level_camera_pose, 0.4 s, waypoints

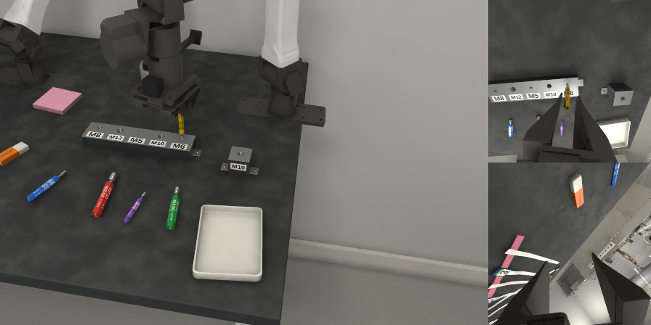R -522 478 717, -9 66 -75, 66 -53 -54, 75. L -97 496 703, 0 100 -2, 90 -2 -43, 25. Camera 585, 3 66 75, 100 -4 0
R370620429491566425566447446075 L476624426500600498590498457025

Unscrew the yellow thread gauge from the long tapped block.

L476624425500600498524498403025
